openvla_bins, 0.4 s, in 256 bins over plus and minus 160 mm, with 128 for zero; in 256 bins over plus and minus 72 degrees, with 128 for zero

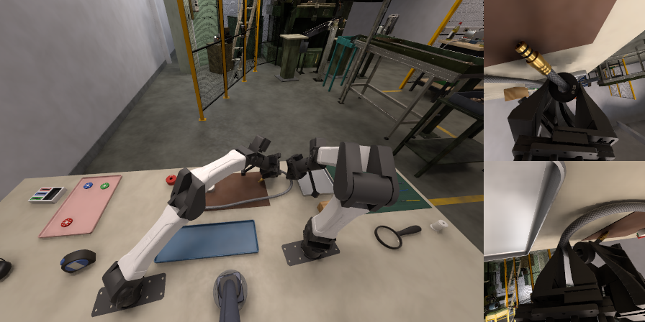R 224 78 793, -52 19 83, -73 41 -55, 10. L 150 53 802, 76 31 57, 7 -91 40, 50. Camera 1468, 0 -71 -71

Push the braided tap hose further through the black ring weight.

129 130 122 134 107 116 0 141 133 119 128 130 129 135
